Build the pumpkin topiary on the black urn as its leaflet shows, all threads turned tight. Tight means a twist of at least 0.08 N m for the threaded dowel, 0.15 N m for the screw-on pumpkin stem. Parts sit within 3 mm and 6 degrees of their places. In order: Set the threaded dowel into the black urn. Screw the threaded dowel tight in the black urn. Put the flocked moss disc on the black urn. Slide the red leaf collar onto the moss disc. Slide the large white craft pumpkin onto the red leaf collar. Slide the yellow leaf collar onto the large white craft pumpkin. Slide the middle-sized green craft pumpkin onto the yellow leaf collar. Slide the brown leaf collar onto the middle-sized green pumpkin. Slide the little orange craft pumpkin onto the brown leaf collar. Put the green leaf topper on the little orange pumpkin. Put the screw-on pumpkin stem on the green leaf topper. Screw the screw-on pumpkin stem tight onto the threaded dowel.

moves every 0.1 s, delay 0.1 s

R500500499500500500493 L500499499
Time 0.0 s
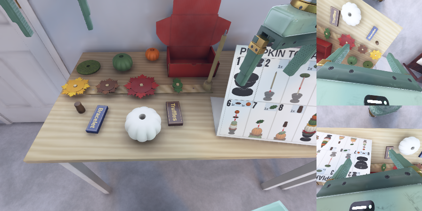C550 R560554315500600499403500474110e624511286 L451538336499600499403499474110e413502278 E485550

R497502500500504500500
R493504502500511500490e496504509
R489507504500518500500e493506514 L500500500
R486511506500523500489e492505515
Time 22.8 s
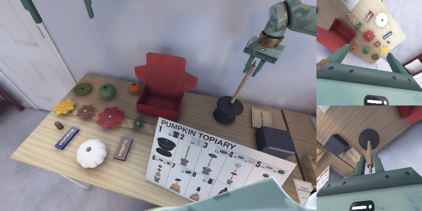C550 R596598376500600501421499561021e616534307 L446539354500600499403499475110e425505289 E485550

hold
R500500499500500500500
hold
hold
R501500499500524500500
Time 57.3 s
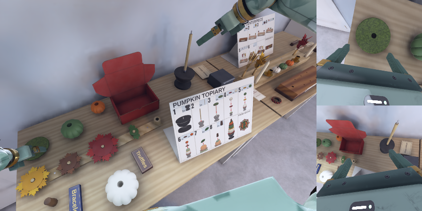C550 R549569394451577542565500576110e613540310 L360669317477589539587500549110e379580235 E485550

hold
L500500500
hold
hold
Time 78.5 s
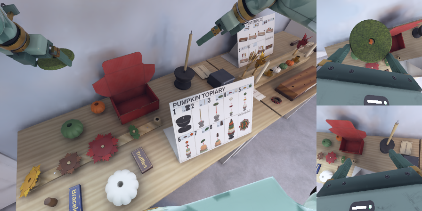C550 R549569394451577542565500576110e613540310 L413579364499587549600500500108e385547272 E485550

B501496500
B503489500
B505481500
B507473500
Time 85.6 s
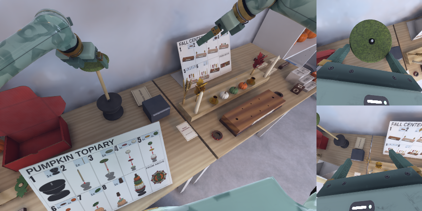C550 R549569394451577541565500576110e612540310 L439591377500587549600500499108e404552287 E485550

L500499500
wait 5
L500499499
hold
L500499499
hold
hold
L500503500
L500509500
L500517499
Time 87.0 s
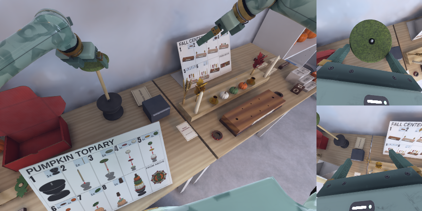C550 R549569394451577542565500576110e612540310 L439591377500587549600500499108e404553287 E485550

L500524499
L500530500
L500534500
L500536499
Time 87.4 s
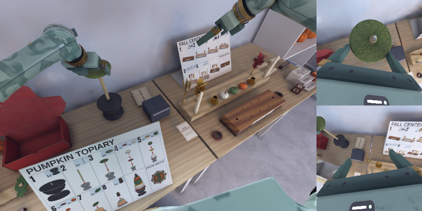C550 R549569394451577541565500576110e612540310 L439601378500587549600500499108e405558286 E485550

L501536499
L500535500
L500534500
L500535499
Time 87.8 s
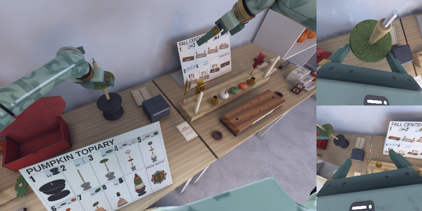C550 R549569394451577542565500576110e612540310 L439617378500587549600500499108e408565285 E485550

L500535499
L500535500
L499535500
L500534499
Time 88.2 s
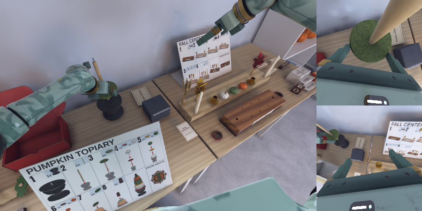C550 R549569394451577542565500576110e612540310 L439633377500587549600500499108e412572284 E485550

L500532499
L500525500
L500518500
L500511500
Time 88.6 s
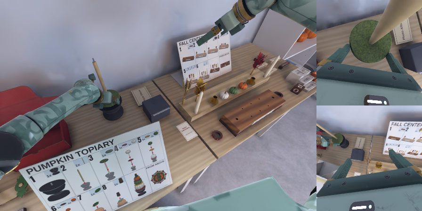C550 R549570394451577542565500576110e612540310 L439647377500587549600500499108e418577284 E485550

L500507499
L499504499
hold
hold
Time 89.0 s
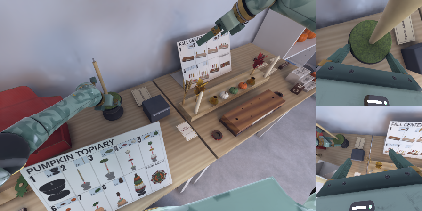C550 R549569394451577542565500576110e612540311 L439650378500587550600500499108e420578284 E485550

hold
E508500
E531500
E563499
E596499
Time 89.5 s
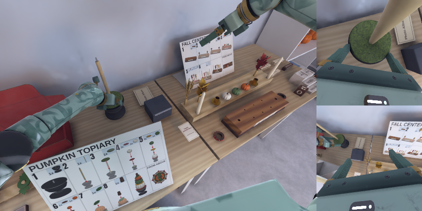C550 R559569390454577545570500572110e617540303 L449650382504587550600500492108e424578290 E489550

E619499
E627499
E619499
E594499
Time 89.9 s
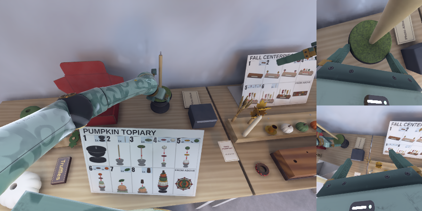C550 R619570353477577560593500536110e635540249 L515650391524587544588500452108e454578318 E514550

L499502500 E559499
hold
hold
hold
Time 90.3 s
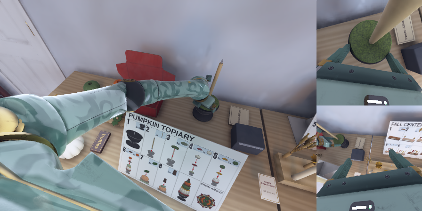C550 R650570309497577564600500504110e633540206 L564650379537587534567500426108e483578329 E532550

hold
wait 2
L500500500500500500500
hold
hold
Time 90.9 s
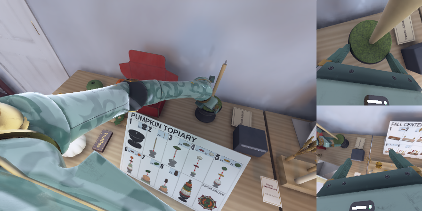C550 R651570307498577564600500503110e632540204 L566650378537587533566500425108e484578329 E533550

hold
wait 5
L500501500500500500510
hold
L499501500499500501500
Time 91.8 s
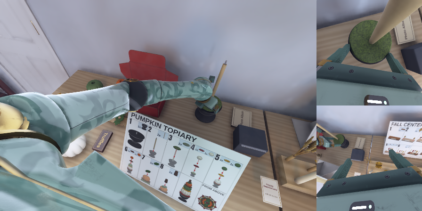C550 R651570307498577564600500503110e632540204 L566650378537587533566500425110e484578329 E533550

L498499499
L492493493
L485487487
L482480485500498500500
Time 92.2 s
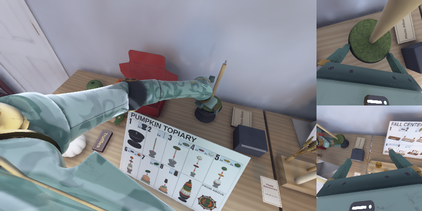C550 R651570307498577564600500503110e632540204 L564649376536587533567500425110e481578330 E533550

L483474485500496500500
L489464491500492500500
L494456497499488500500
L493456499499486500500
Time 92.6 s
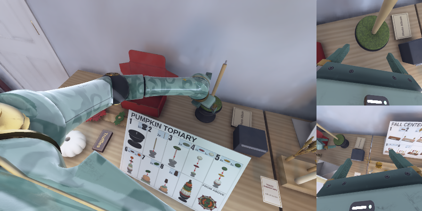C550 R651570307498577564600500503110e632540204 L558638371534587536571501430110e469577336 E533550

L487460500499485500500
L477469501499485500500
L468479501499485500500
L458489500500485501500
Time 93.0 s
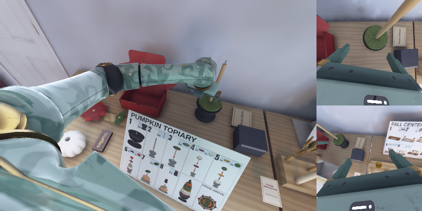C550 R651570307498577564600500503110e632540204 L552621371526587541585500447110e465571339 E533550

L451497500500485501500
L448500500499485500500
L447500500499485500500
L447500500499485501500
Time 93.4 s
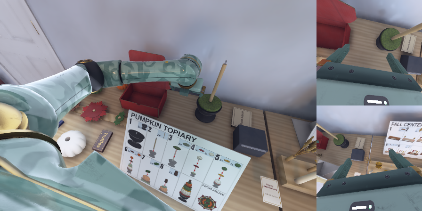C550 R651570307498577564600500503110e632540204 L529619371516587546595499470110e446570341 E533550

L447499500499485501500
L447500499499484501500
L447500500500484500500
L447502500499485500500
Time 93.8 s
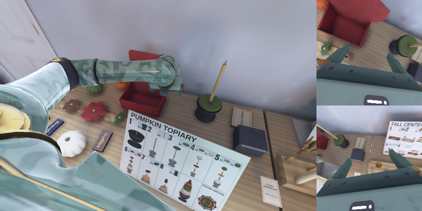C550 R651570307498577564600500503110e632540204 L509619371506588548599500489110e434568339 E533550

L448504499499485501500
L449507499499484501500
L450510499499484500500
L452515499500485500500
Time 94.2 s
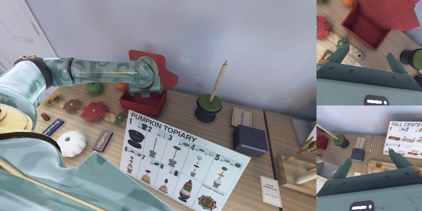C550 R651570307498577564600500503110e632540204 L487620372495588547599500512110e418563335 E533550

L454518499500485500497
L455522499499485500500
L456525499499485501500
L458527499500485501500
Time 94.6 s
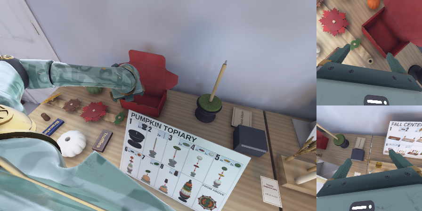C550 R651570307498577564600500503110e632540204 L467628371485588544594499534107e407560329 E533550

L459529499500485500497
L459530499500485499500
L459530498500486500500
L459530498499486500500
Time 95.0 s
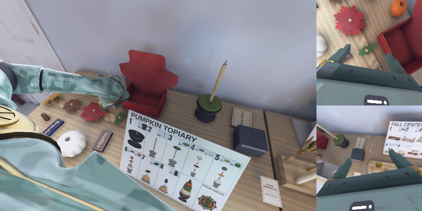C550 R651570307498577564600500503110e632540204 L448641371475588539584500555104e402559325 E533550

L460530499499485500497
L462530499500486500500
L466529499500489500500
L478524500500493500500
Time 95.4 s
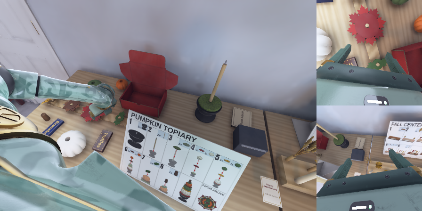C550 R651570307498577564600500503110e632540204 L431655370467589532570500572101e400561323 E533550

L490520501
L497513501
L499505501
L500501500
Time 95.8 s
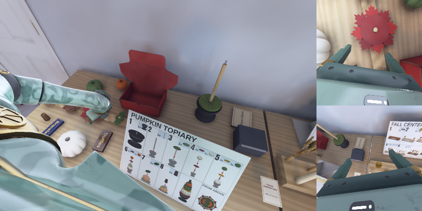C550 R651570307498577564600500503110e632540204 L424664371465589530565500576101e402565323 E533550

hold
hold
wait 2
L500504504
L499508508501500500500
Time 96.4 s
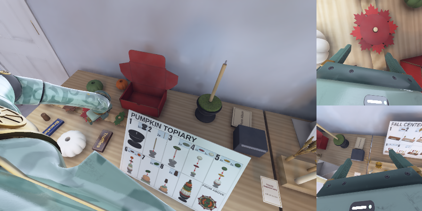C550 R651570307498577564600500503110e632540204 L424664371465589530565500576101e402565323 E533550

L498510508
L496511505
L495511504
L495510503
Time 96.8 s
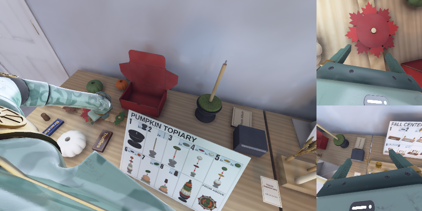C550 R651570307498577564600500503110e632540204 L423669374465588531565500576101e404568323 E533550

L497506502
hold
hold
L500500499500500500476
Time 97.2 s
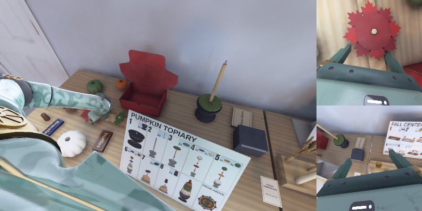C550 R651570307498577564600500503110e632540204 L422672375465588531565500576101e406570323 E533550

hold
hold
hold
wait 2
L500490500
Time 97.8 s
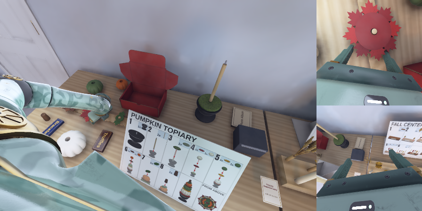C550 R651570307498577564600500503110e632540204 L422672375465588531565500576088e406570323 E533550

L500480500
L500472500
L502467500500501500500
L506459501500506500500
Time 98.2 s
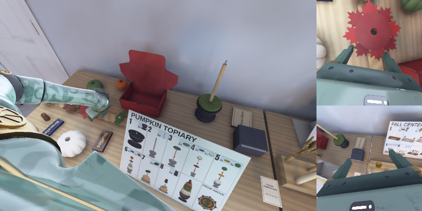C550 R651570307498577564600500503110e632540204 L422663375465588531566500576088e402565323 E533550

L511453502500511500500
L514451502500514500500
L516449503500516500500
L516450503500517500500
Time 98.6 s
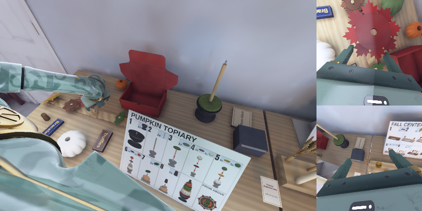C550 R651570307498577564600500503110e632540204 L427642376471588536577499563088e396553321 E533550

L516450503500517500500
L517450503500517501500
L517449503500517501500
L517449503500517500500
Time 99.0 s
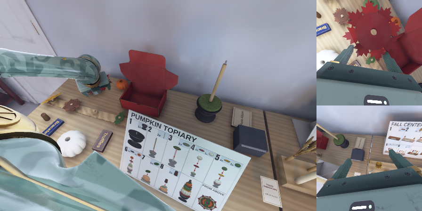C550 R651570307498577564600500503110e632540204 L435620377481588543591500541088e391542317 E533550

L517450502500516500500
L518451502500516500500
L519453503500517500500
L523457503500517500500
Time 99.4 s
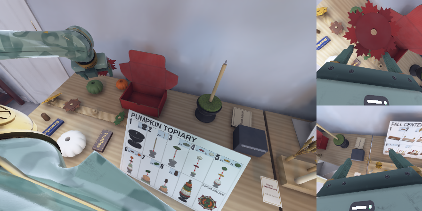C550 R651570307498577564600500503110e632540204 L443599378492588546598500518088e388535313 E533550

L527464503500517500500
L532471504500517500500
L536476505500516500500
L541483505500516500500
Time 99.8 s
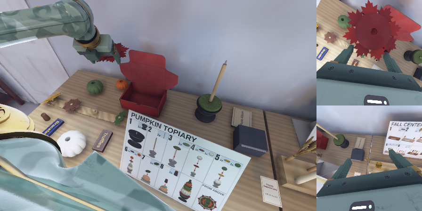C550 R651570307498577564600500503110e632540204 L455584380504589546600500492088e390537316 E533550

L545489506501516500500e525517527
L550494506501516499500
L553497506500517499500
L553500506500517500500
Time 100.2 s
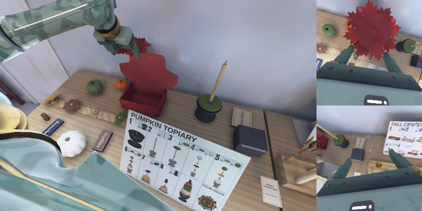C550 R651569307498577564600500503110e632540204 L476580382516589544594500467088e401545327 E533550

L553499506501516500500
L553499506501516499500
L553499505501517499500
L552500505501516500500
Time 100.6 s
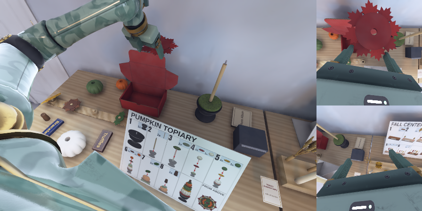C550 R651569307498577564600500503110e632540204 L500580385526589538583500444088e418552338 E533550

L550500505500515500500
L539499504500512499500
L527499503501509499500
L514499502501505499500
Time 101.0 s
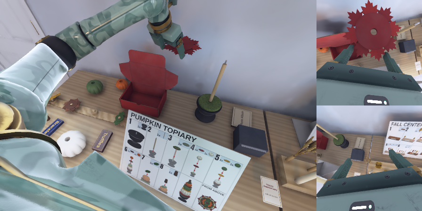C550 R651570307498577564600500503110e632540204 L519580387533589532570500428088e436555344 E533550

L506500501
L502500500
hold
hold
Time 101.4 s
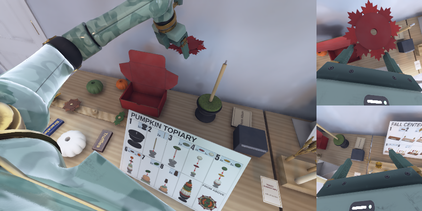C550 R651569307498577564600500503110e632540204 L522580387535588531567499426088e440555344 E533550

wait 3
L510500496
L523501492
L534503488
L540504486
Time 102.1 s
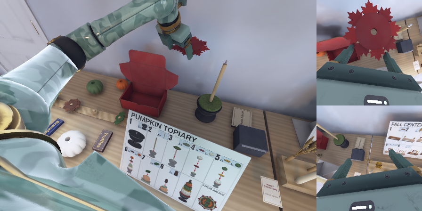C550 R651569307498577564600500503110e632540204 L527580386535589531567499426088e444556345 E533550

L543503485501501500500
L543503484
L543503484
L541503485
